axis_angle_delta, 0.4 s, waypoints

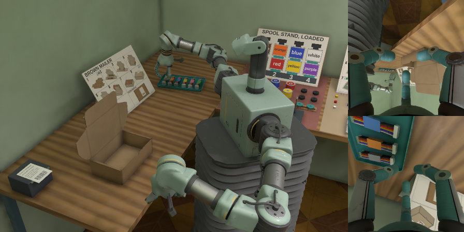R 199 -770 892, 6 -17 -98, 73 68 -7, 36, tips 0 -26 147, 22 13 147, -22 13 147. L 436 221 971, -1 -57 -82, 87 40 -29, 45, tips 0 31 133, 27 -15 132, -26 -15 133. Base. Camera 607 1079 1817, -20 -82 -54, -97 25 -1

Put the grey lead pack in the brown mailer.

right position: -1.2 -9.9 -1.1; rotation: -0.09 -0.10 -0.99 12.6; gripper: 3.6; thumb: 0.0 0.0 0.0; index: 0.0 0.0 0.0; middle: 0.0 0.0 0.0
left position: 0.0 0.0 0.0; rotation: -1.00 0.09 -0.04 0.1; gripper: 4.5; thumb: 0.0 0.1 0.0; index: 0.0 0.0 0.0; middle: -0.1 0.0 -0.1
base: 0.0 0.0 0.0
